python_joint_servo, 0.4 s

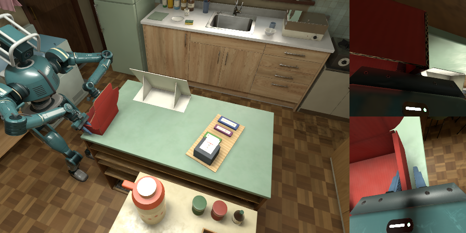R joints 101 27 -123 124 -135 66 -73, 438 -77 889, 56 6 -83, 10 -99 -1, 30. L joints 77 46 -99 131 -144 85 -84, 423 157 888, 56 6 -83, -10 100 0, 9. Torso joints 387. Base. Camera 1269 -648 1945, -25 62 -74, 93 37 -1
right.servo_j([1.764, 0.466, -2.142, 2.160, -2.354, 1.160, -1.268])
right.gripper.move(0.030)
left.servo_j([1.341, 0.808, -1.732, 2.288, -2.509, 1.486, -1.460])
left.gripper.move(0.009)
torso.move(0.387)
base.move(0.000, 0.000, 0.000)

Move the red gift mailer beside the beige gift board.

right.servo_j([1.793, 0.484, -2.130, 2.220, -2.339, 1.190, -1.256])
left.servo_j([1.338, 0.806, -1.739, 2.283, -2.524, 1.501, -1.449])
left.gripper.move(0.000)
